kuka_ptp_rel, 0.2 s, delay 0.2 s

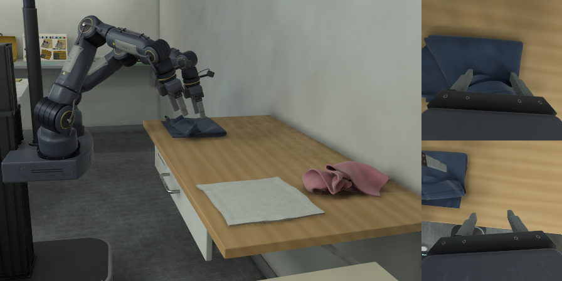R joints -52 44 -100 92 51 71 -66, 503 -311 1019, 37 10 -92, 24 -97 -1, 70. L joints -27 63 19 43 -43 78 47, 619 -86 954, 26 0 -97, 6 -100 2, 85. Torso joints 436. Base. Camera 272 -1818 1354, 22 94 -28, 98 -22 3

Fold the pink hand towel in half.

R: PTP_REL {A1 2.67, A2 1.39, A3 0.77, A4 -3.32, A5 -1.46, A6 3.16, A7 3.60}
L: PTP_REL {A1 0.47, A2 0.83, A3 -0.43, A4 1.45, A5 0.03, A6 -1.85, A7 1.28}
